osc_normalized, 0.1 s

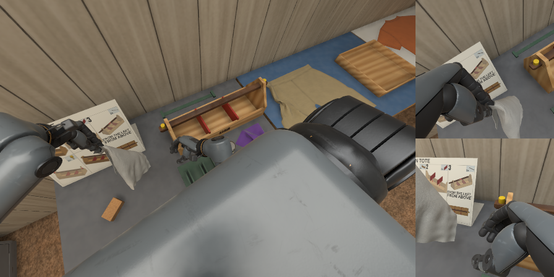R 367 -73 198, 7 62 -78, 99 -13 -1, 32, tips 17 22 123, 26 71 124, 6 71 124, -13 40 66. L 459 119 375, -28 -13 -95, -95 16 26, 0, tips 15 -42 123, 24 -51 125, 6 -50 124, -14 -43 56. Base. Head -36 64. Camera 100 -36 847, 35 -26 -90, -58 -81 0

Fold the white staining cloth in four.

[0.000, 0.000, 0.000, 0.000, 0.000, 0.000, 0.33, 0.000, 0.000, 0.000, 0.000, 0.000, 0.000, 0.000, 0.000, 0.000, 0.000, 0.000, 0.000, 0.000, 0.000, 0.000, 0.000, 0.000, 0.000, 0.99, 0.000, 0.000, 0.000, 0.000, 0.000, 0.000, 0.000, 0.000, 0.000, 0.000, 0.000, 0.000, 0.000, 0.000, 0.000, 0.000, 0.000]
